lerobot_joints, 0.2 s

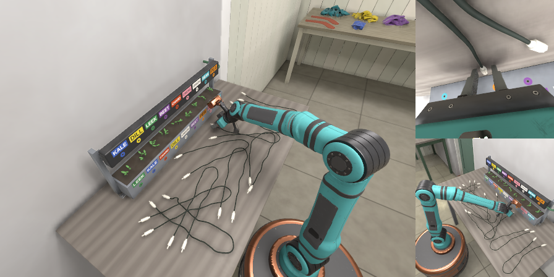R joints 14 4 113 37 30 -55, 781 -113 16, 65 16 -75, -23 97 0, 30. Camera 128 497 833, 53 -45 -72, -66 -75 -2
{"j1.pos": 14.0, "j2.pos": 3.5, "j3.pos": 113.2, "j4.pos": 37.4, "j5.pos": 30.2, "j6.pos": -54.8, "grip.pos": 27}

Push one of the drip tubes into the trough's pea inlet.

{"j1.pos": 14.0, "j2.pos": 3.5, "j3.pos": 113.2, "j4.pos": 37.4, "j5.pos": 30.3, "j6.pos": -54.8, "grip.pos": 0}
